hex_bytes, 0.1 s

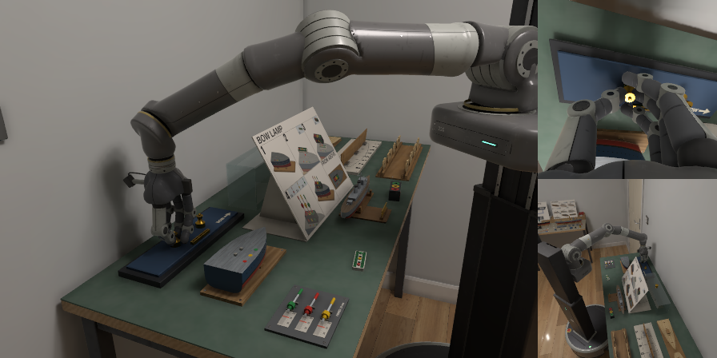R -243 479 914, 1 100 8, 28 -8 96, 6, tips 0 -12 174, 30 0 174, 0 17 179, -30 -1 174. Base. Camera 1334, -1 35 94, 100 2 0

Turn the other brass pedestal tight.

80F8058047FC7E3997FFF800800800800800800800800800800800800800800800
